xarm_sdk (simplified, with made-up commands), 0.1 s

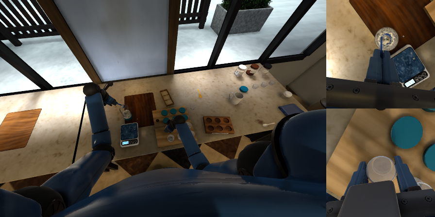R 461 -118 48, 24 24 -94, 70 -71 -1, 52. L 623 231 259, 30 -17 -94, -71 -70 -10, 6. Base. Head -10 57. Camera 98 -12 922, 53 -10 -84, -18 -98 0
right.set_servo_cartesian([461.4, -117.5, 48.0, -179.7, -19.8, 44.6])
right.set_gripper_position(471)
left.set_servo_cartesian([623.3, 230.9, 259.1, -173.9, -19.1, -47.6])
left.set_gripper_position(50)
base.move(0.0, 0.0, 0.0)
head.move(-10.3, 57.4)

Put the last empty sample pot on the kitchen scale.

right.set_servo_cartesian([461.6, -117.6, 47.5, -179.7, -19.9, 44.6])
right.set_gripper_position(435)
left.set_servo_cartesian([623.5, 230.9, 258.9, -173.9, -19.1, -47.6])
left.set_gripper_position(0)
head.move(-10.3, 57.3)
